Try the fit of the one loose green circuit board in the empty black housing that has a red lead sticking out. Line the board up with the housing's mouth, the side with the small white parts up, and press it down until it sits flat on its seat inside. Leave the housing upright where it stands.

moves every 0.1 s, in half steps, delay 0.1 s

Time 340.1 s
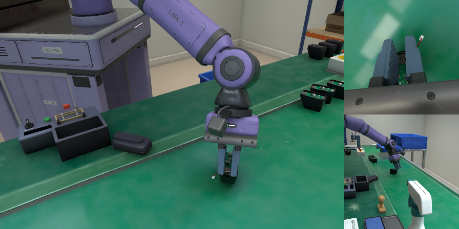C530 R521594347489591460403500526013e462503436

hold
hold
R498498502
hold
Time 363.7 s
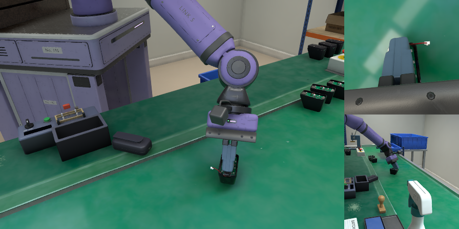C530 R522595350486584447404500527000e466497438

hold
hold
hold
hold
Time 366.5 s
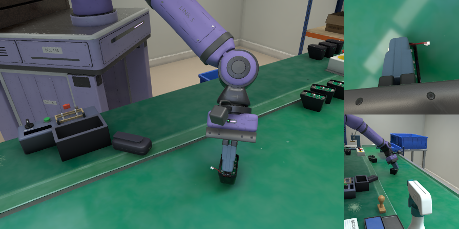C530 R522595350486584447404500527000e466497438

hold
hold
hold
hold
hold
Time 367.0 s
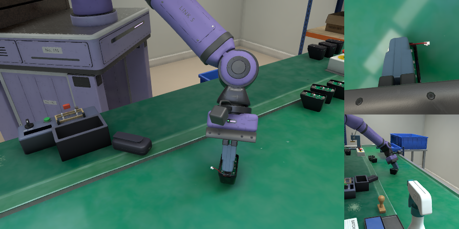C530 R522595350486584447404500527000e466497438

hold
hold
hold
hold
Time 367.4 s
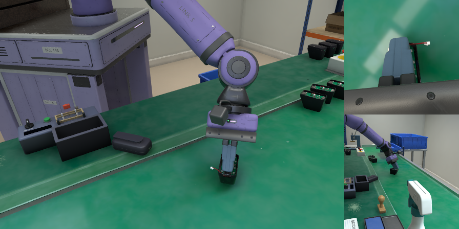C530 R522595350486584447404500527000e466497438

hold
hold
hold
hold
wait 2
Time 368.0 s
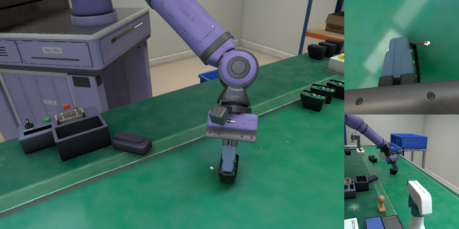C530 R522595350486584447404500527000e466497438

hold
hold
hold
hold
hold
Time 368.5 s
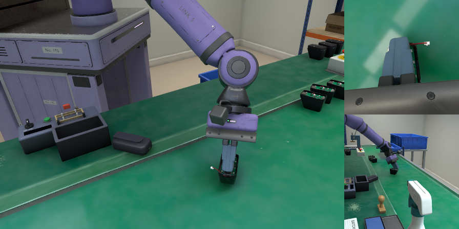C530 R522595350486584447404500527000e466497438

hold
hold
hold
hold
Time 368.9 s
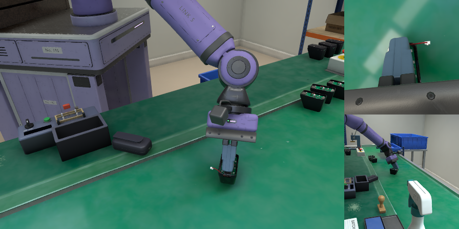C530 R522595350486584447404500527000e466497438

hold
hold
hold
hold
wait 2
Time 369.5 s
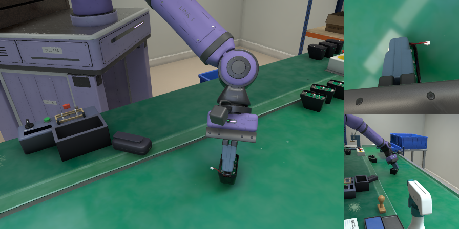C530 R522595350486584447404500527000e466497438

hold
hold
hold
hold
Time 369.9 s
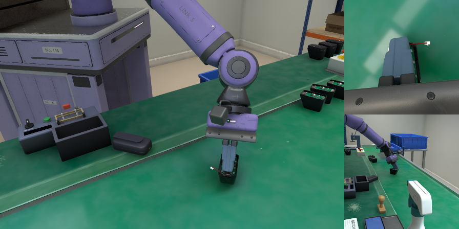C530 R522595350486584447404500527000e466497438

hold
hold
hold
hold
hold
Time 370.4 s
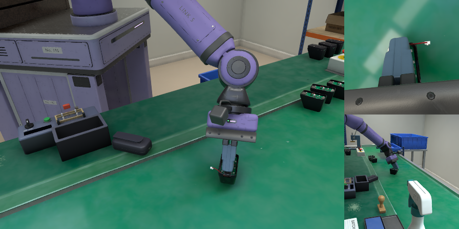C530 R522595350486584447404500527000e466497438

hold
hold
hold
hold
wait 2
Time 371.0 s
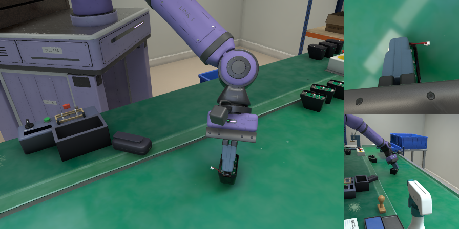C530 R522595350486584447404500527000e466497438

hold
hold
hold
hold
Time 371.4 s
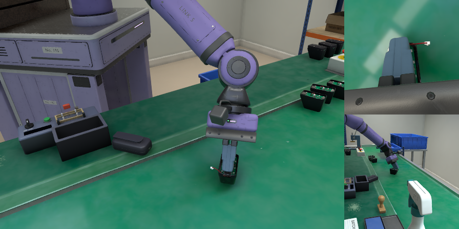C530 R522595350486584447404500527000e466497438

hold
hold
hold
hold
hold
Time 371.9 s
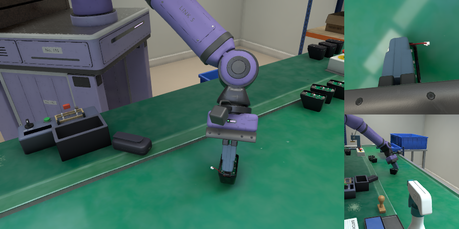C530 R522595350486584447404500527000e466497438

hold
hold
hold
hold
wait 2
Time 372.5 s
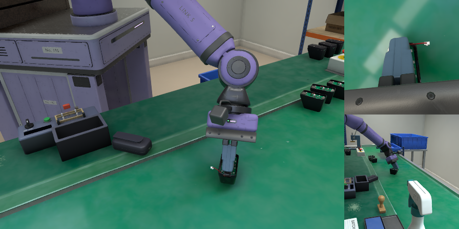C530 R522595350486584447404500527000e466497438

hold
hold
hold
hold
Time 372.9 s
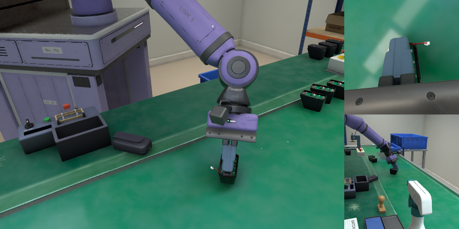C530 R522595350486584447404500527000e466497438

hold
hold
hold
hold
hold
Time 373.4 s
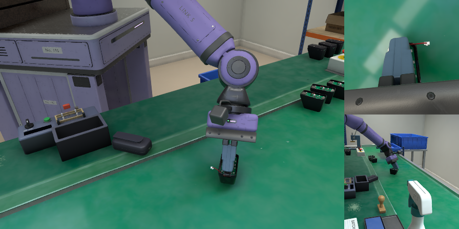C530 R522595350486584447404500527000e466497438

hold
hold
hold
hold
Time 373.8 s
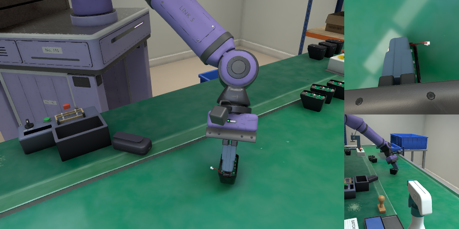C530 R522595350486584447404500527000e466497438

hold
hold
hold
hold
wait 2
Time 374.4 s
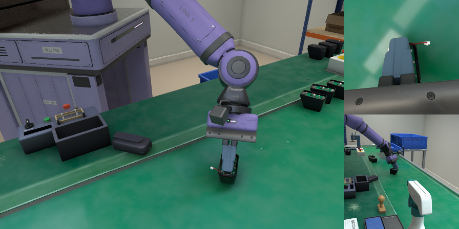C530 R522595350486584447404500527000e466497438

hold
hold
hold
hold
hold
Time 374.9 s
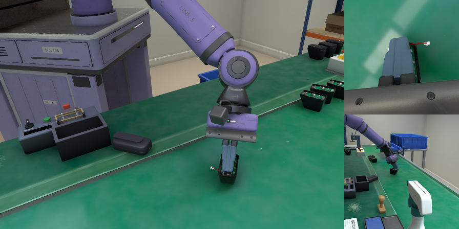C530 R522595350486584447404500527000e466497438

hold
hold
hold
hold
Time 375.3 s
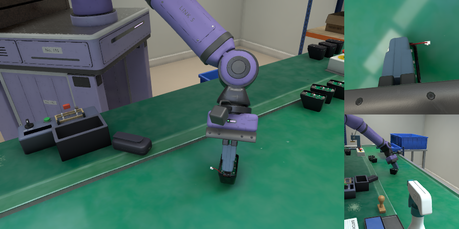C530 R522595350486584447404500527000e466497438

hold
hold
hold
hold
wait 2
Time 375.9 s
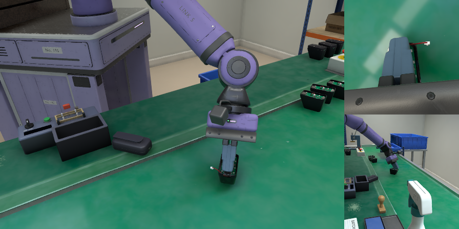C530 R522595350486584447404500527000e466497438

hold
hold
hold
hold
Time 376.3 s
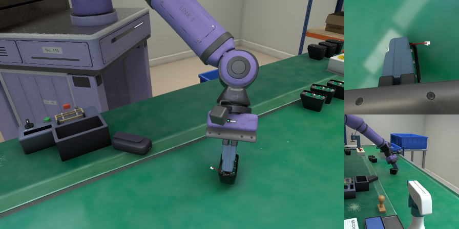C530 R522595350486584447404500527000e466497438

hold
hold
hold
hold
hold
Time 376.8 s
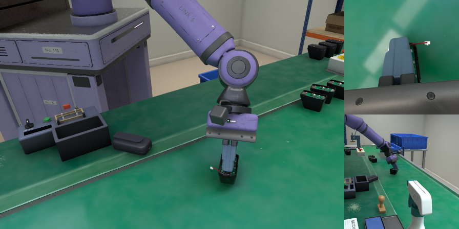C530 R522595350486584447404500527000e466497438

hold
hold
hold
hold
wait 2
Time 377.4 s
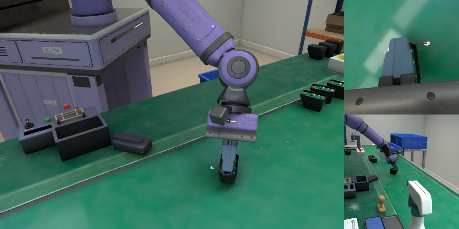C530 R522595350486584447404500527000e466497438

hold
hold
hold
hold
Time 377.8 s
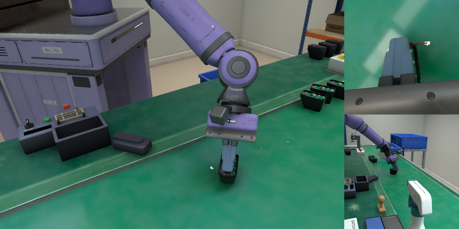C530 R522595350486584447404500527000e466497438

hold
hold
hold
hold
hold
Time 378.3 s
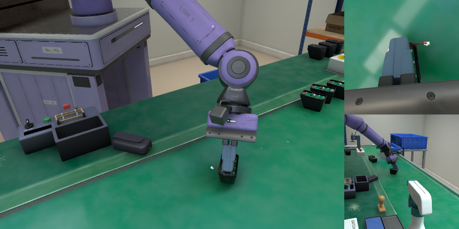C530 R522595350486584447404500527000e466497438

hold
hold
hold
hold
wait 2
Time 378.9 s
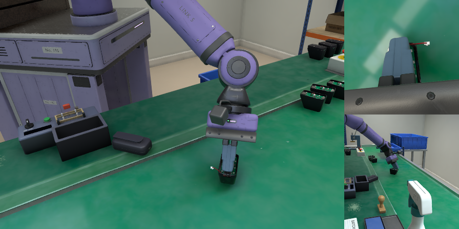C530 R522595350486584447404500527000e466497438

hold
hold
hold
hold
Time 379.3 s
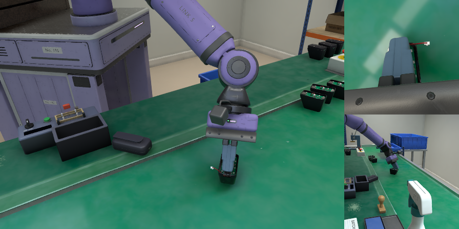C530 R522595350486584447404500527000e466497438

hold
hold
hold
hold
hold
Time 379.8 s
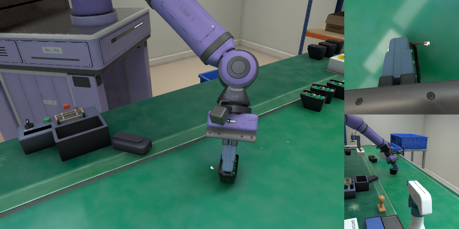C530 R522595350486584447404500527000e466497438

hold
hold
hold
hold
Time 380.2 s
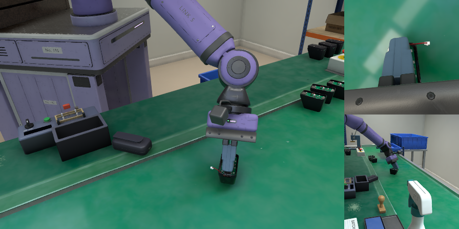C530 R522595350486584447404500527000e466497438

hold
hold
hold
hold
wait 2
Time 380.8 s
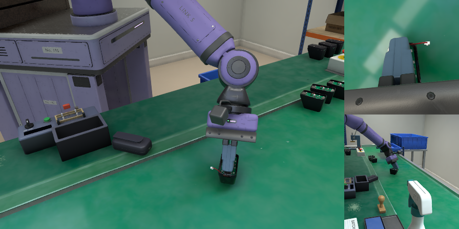C530 R522595350486584447404500527000e466497438

hold
hold
hold
hold
hold
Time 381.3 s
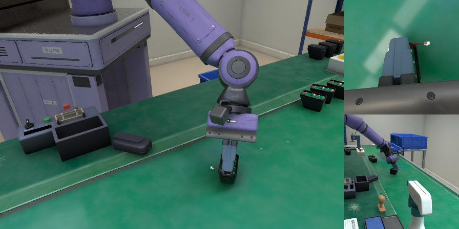C530 R522595350486584447404500527000e466497438

hold
hold
hold
hold
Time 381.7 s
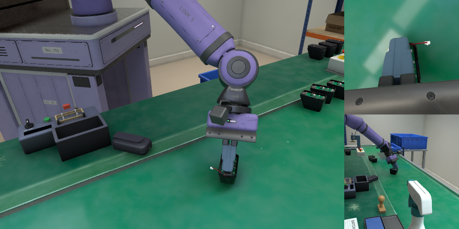C530 R522595350486584447404500527000e466497438

hold
hold
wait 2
R498508502
R497510504
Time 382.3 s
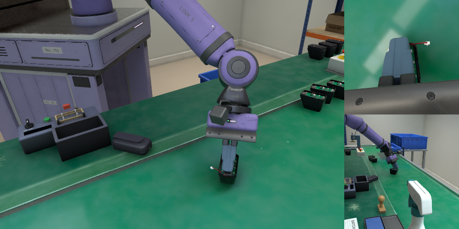C530 R522595350486584447404500527000e466497438

R497512504
hold
R497514504
R497516504
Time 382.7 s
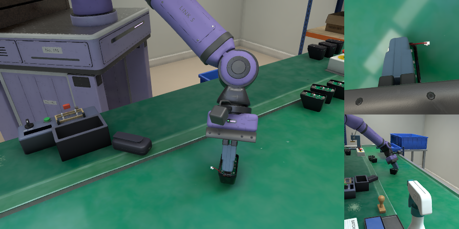C530 R522595350486584447404500527000e466497438

hold
hold
hold
hold
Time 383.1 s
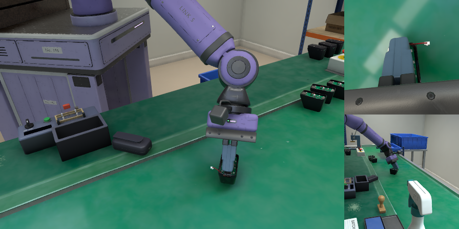C530 R522595350486584447404500527000e466497438

hold
R497514504
R497510504
R497508504
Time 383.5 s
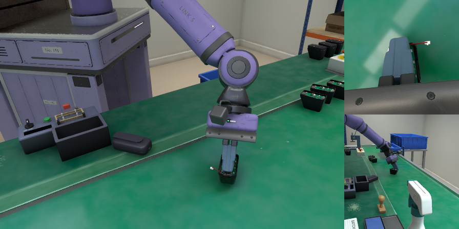C530 R522595350486584447404500527000e466497438

R497506504
R497504504
R500502502
R500500502
R500498502
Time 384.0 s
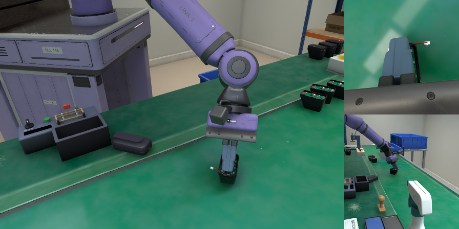C530 R522595350486584448404500527000e466497438

R500496502
R500492502
R500486502
R500478502
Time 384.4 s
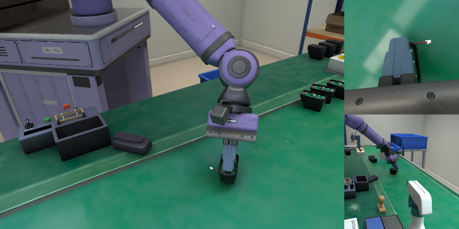C530 R522594350486584448404500527000e466496438

R504470501502500500500
R514464498504500499518
R531464497
R545466497504500499500
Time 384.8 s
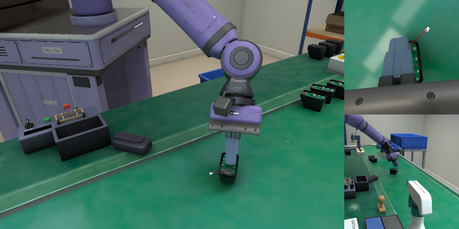C530 R524589350486585449404500527000e467494439

R551472496
R552476494
R541484494
R523490495
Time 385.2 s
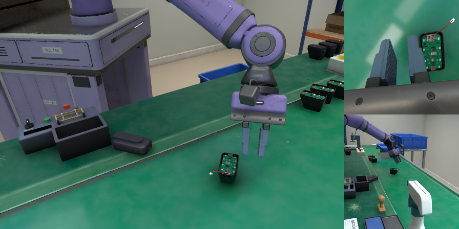C530 R536583348486586451404500527018e475503442

R508494499
hold
R500496502
hold
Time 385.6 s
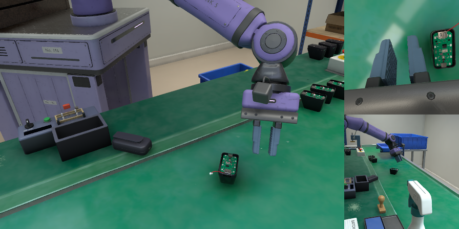C530 R538583347486586451404500527018e476505443

R495496503500500500482
R481500507498500500500
R462506512e465458480
R447512516498500500500e455452477
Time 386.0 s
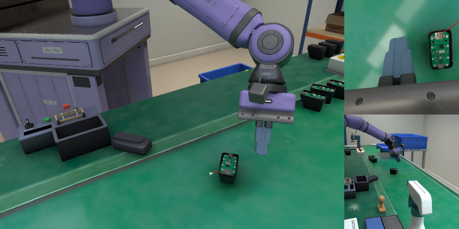C530 R534584349486585450404500527000e472500441

R445518518498500500500e460456482
R453522515e472472488
R466524513e481490491
R479524507
